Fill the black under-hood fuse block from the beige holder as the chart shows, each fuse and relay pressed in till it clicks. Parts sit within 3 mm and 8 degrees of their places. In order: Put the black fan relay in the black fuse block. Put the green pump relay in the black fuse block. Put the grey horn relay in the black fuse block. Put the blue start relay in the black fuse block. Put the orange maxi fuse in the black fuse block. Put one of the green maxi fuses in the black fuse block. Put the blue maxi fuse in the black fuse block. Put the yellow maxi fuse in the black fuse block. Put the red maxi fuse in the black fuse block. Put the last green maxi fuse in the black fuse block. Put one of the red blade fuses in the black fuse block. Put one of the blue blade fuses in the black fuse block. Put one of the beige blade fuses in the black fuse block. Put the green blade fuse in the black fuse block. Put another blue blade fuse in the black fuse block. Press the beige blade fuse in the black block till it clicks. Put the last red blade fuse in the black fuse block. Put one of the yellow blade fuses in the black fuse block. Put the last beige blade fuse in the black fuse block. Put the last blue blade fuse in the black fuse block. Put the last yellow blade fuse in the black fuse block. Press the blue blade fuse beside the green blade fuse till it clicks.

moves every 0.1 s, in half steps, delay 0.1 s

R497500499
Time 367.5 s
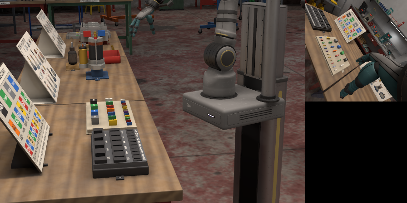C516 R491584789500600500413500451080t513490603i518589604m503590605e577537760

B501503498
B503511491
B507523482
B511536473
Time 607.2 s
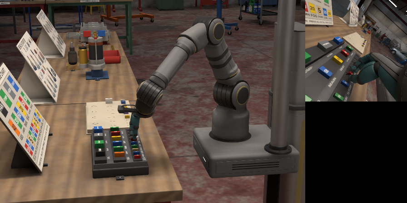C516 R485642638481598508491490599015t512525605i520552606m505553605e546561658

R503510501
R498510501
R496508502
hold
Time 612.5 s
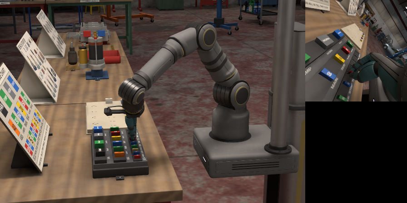C516 R484644638503600505501495600000t513533604i521545606m506546605e539566656

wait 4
R499500503
hold
R497502504
hold
R499504503
R498504501
hold
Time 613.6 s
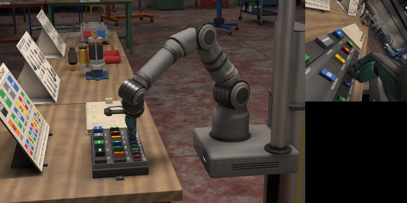C516 R484644638503600505501495600000t513533604i521545606m506546605e538566656

R500504500
hold
hold
hold
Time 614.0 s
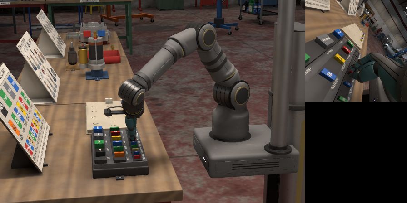C516 R484644638503600505501494600000t513533604i521545606m507547605e538566656

R500500500
R500496500
hold
hold
hold
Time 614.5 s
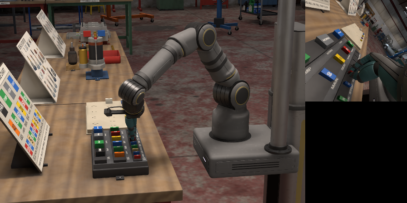C516 R484644638503600505501495600000t513533604i521545606m507547605e538566656

R498500501
R498502501
R498504501
R500508500
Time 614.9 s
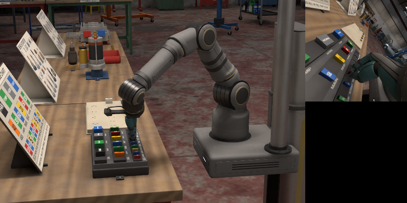C516 R484644638503600505501495600000t513533604i521545606m507546605e538566656

R500508500
R500510500
R500510500
R500510500
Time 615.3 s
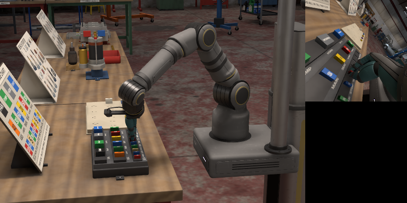C516 R484645638503600505501494600000t513533604i521545606m507547605e538566655

R500510500
hold
hold
hold
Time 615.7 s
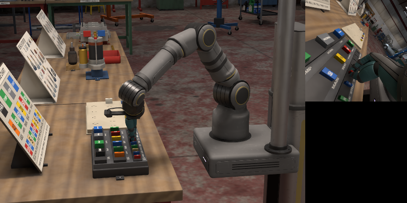C516 R484645638503600506501494600000t513533604i521545606m507547605e538566655

Rt504519492i497489495m498490496
Rt504520491m498490495
R500508500i496488495
R499510498i496489495
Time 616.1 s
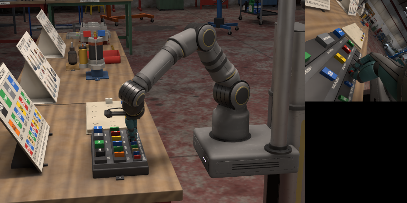C516 R484645638503600506501494600000t513533604i521544605m506547605e538566655

hold
R500510500
R500510500
hold
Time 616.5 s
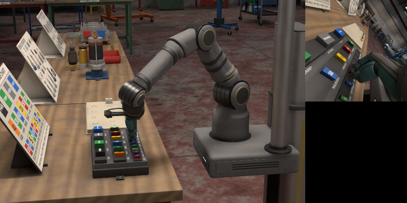C516 R484646638503600506501494600000t512533604i520544605m506547605e538566655

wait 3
R500506500
R500502500
R500500500
hold
R500500500
hold
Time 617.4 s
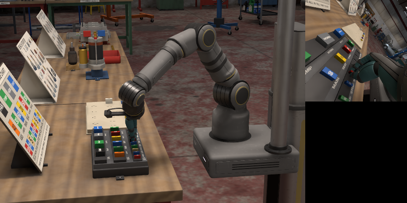C516 R484645638503600506501494600000t512533604i520544605m506547605e538566655

hold
hold
hold
Rt502511496i499494497m499495498
